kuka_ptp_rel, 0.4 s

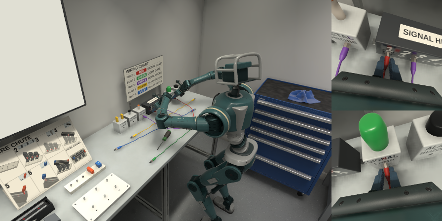R joints 105 42 -118 92 -116 48 65, 633 -230 902, 63 1 -78, 0 -100 -1, 17. L joints 79 20 -81 83 -135 76 66, 630 59 904, 62 0 -78, 1 -100 0, 15. Torso joints 330. Base. Camera -317 1163 1774, 51 -69 -52, -80 -60 0

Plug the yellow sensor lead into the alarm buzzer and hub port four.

R: PTP_REL {A1 0.58, A2 0.44, A3 0.12, A4 0.98, A5 0.00, A6 0.61, A7 0.21}
R: GRIP(26.7)
L: PTP_REL {A1 0.30, A2 0.44, A3 0.20, A4 1.00, A5 0.23, A6 0.64, A7 0.21}
L: GRIP(26.7)
SET_base({forward -0.2, left 0.0, turn_left -0.06})
